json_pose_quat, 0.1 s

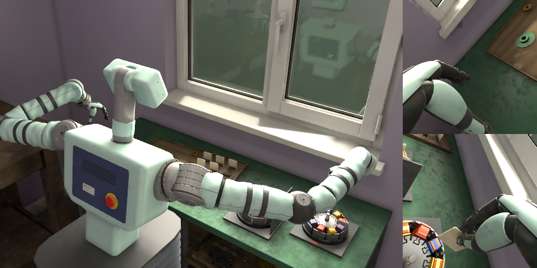R 560 -505 921, 0 1 -100, 71 70 1, 0, tips 13 33 104, 20 43 105, 5 44 105. L 357 457 970, 0 0 -100, -100 0 0, 81, tips 13 10 103, 18 -89 104, 3 -90 105. Base. Camera -662 -787 1782, 72 50 -49, 58 -82 1
{"right": {"position": [0.560, -0.505, 0.921], "rotation": [0.001, -0.386, -0.922, -0.004], "gripper": 0.000, "thumb": [0.013, 0.033, 0.104], "index": [0.020, 0.043, 0.105], "middle": [0.005, 0.044, 0.105]}, "left": {"position": [0.357, 0.457, 0.970], "rotation": [0.001, 0.707, -0.707, -0.001], "gripper": 0.081, "thumb": [0.013, 0.010, 0.103], "index": [0.018, -0.089, 0.104], "middle": [0.003, -0.090, 0.105]}, "base": [0.000, 0.000, 0.000]}

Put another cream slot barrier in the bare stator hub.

{"right": {"position": [0.558, -0.539, 0.904], "rotation": [0.000, -0.364, -0.932, 0.001], "thumb": [0.015, 0.047, 0.099], "index": [0.018, 0.034, 0.102], "middle": [0.004, 0.038, 0.102]}}
